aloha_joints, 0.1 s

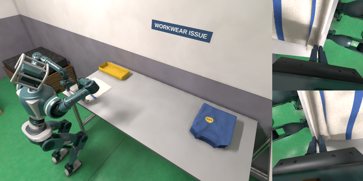R joints 125 36 -122 124 116 -69 -16, 326 -132 855, -13 -1 -99, 99 -1 -13, 10. L joints 120 33 -117 124 114 -70 -11, 327 108 855, -11 0 -99, -99 0 11, 6. Torso joints 258. Base. Camera -273 -1182 1923, 62 43 -66, 58 -82 0
[2.102, 0.584, -2.043, 2.156, 1.981, -1.226, -0.196, 0.05, 2.174, 0.626, -2.134, 2.168, 2.027, -1.213, -0.272, 0.09, 0.258, 0.000, 0.000, 0.000]

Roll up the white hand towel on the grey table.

[2.069, 0.571, -2.031, 2.060, 2.067, -1.278, -0.287, 0.07, 2.135, 0.615, -2.119, 2.079, 2.105, -1.276, -0.355, 0.08, 0.259, 0.000, 0.000, 0.000]
